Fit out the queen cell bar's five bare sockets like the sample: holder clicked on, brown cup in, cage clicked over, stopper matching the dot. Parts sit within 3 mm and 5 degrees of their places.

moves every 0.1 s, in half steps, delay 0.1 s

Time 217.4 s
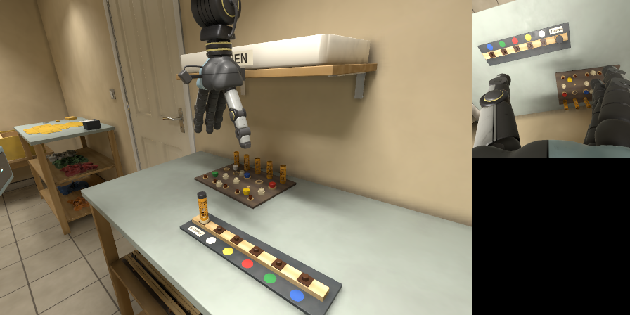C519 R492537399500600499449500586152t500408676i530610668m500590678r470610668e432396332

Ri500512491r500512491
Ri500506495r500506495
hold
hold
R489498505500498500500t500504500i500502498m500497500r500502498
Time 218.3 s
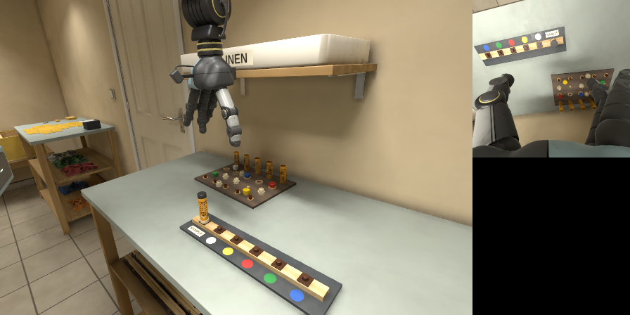C519 R483536403500600499443500582138t500418676i530622659m500579678r470622659e428394333

R406500540500478500500t500508500m500490500
R420500535500482500500t500507500m500490500
R438500526501488502500t500506500m500489500
R460500516501492502500t500507500m500489500
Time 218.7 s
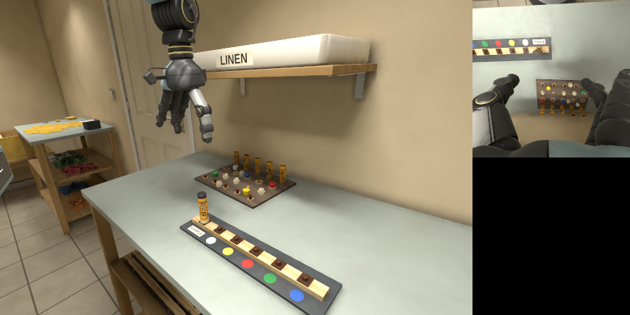C519 R466536410500600499433501574117t500427676i530622659m500567678r470622659e421392335

R479500509t500507500m500488500
R491502504t500508499m500488500
Rt500508500m500488500
R500502500t500509500m500489500
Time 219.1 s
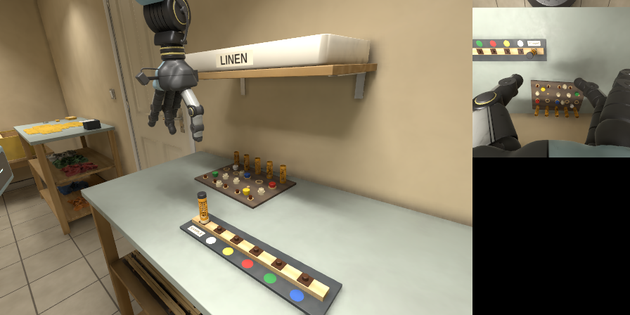C519 R463536411500600499432500573094t500435676i530622659m500552678r470622659e421392336

Rt500509500m500489500
Rt500509500m500488500
Rt500509500m500488500
Rt500509500m500495500
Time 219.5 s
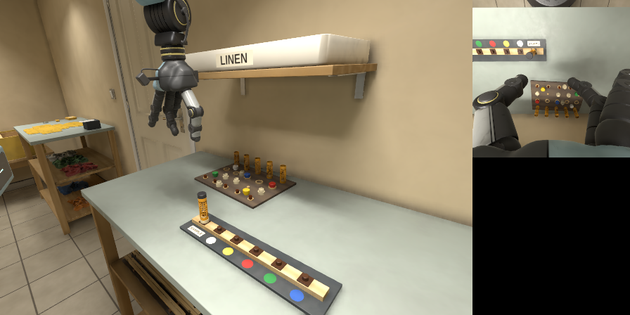C519 R463537411500600499432500573071t500444676i530622659m500539678r470622659e421392336

Rt500510500m500495500
Rt500511500m500496500
Rt500512500
Rt500512500m500498500
